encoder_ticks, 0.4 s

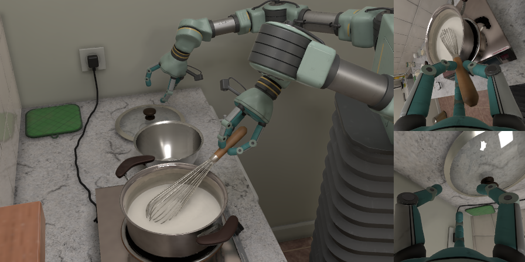R joints 79 42 -84 63 -133 75 137, 702 -387 95, 43 -9 -90, 62 75 22, 75, tips 0 -45 146, 39 23 146, -39 23 146. L joints 116 8 -116 124 -147 125 -11, 473 121 240, 55 50 -67, 33 -87 -37, 14, tips 0 16 146, 12 -7 145, -14 -9 146. Torso joints 480. Camera 459 1095 937, 7 -83 -56, -100 -8 0
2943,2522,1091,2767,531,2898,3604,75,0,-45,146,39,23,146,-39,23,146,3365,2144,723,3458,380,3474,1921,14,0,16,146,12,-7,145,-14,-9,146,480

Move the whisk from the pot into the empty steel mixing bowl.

2950,2457,1085,2747,514,2905,3615,75,0,-46,146,40,23,146,-40,23,146,3484,2196,785,3496,428,3461,1810,0,0,-1,137,-6,3,133,5,6,133,480
